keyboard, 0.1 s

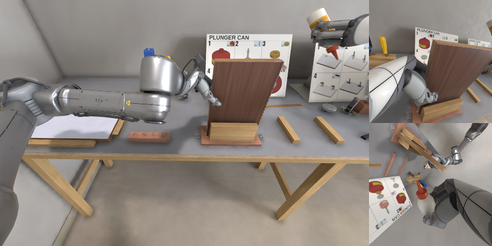R 409 103 531, -28 10 96, -92 25 -29, 36, tips 14 24 134, 25 77 135, 6 78 135, -11 72 131. L 105 278 445, 73 68 0, -3 3 -100, 36, tips 14 -25 134, 25 -77 136, 6 -76 135, -11 -77 131. Base. Camera 452, 0 65 76, 100 0 0

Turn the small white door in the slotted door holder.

R> d1 x15
